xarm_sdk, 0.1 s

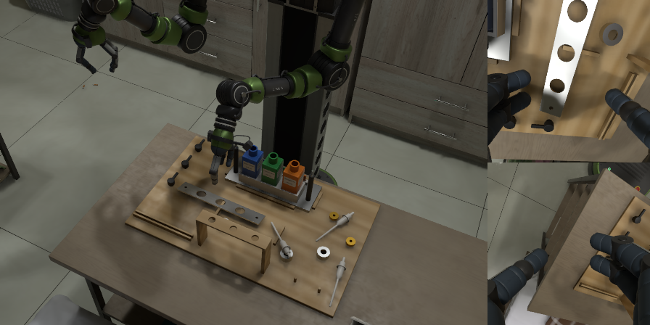R 479 -410 323, -8 12 -99, -56 82 14, 40, tips 0 -29 145, 12 28 147, -12 28 146. L 544 26 152, 13 -2 -99, 98 17 13, 70, tips 0 44 143, 12 -43 144, -12 -43 145. Base. Camera 1435 557 1298, -61 -31 -73, -46 89 1
right.set_servo_cartesian([478.8, -410.0, 322.6, 171.9, 0.0, -145.5])
right.set_gripper_position(268)
right.move_thumb(0.0, -28.9, 145.5)
right.move_index(11.5, 28.3, 146.9)
right.move_middle(-11.5, 27.6, 146.2)
left.set_servo_cartesian([543.8, 26.1, 152.2, 172.6, 2.2, 99.7])
left.set_gripper_position(470)
left.move_thumb(0.0, 43.6, 142.9)
left.move_index(11.5, -42.9, 144.5)
left.move_middle(-11.5, -43.5, 144.8)
base.move(0.0, 0.0, 0.0)

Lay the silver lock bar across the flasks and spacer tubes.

right.set_servo_cartesian([478.5, -410.0, 322.7, 171.9, 0.0, -145.5])
right.set_gripper_position(266)
right.move_thumb(0.0, -28.3, 145.3)
right.move_index(11.5, 28.2, 146.9)
right.move_middle(-11.5, 27.1, 146.1)
left.set_servo_cartesian([552.6, 26.1, 94.7, 168.5, 1.2, 93.1])
left.set_gripper_position(386)
left.move_thumb(0.0, 38.6, 135.9)
left.move_index(11.5, -37.9, 137.5)
left.move_middle(-11.5, -37.5, 137.8)
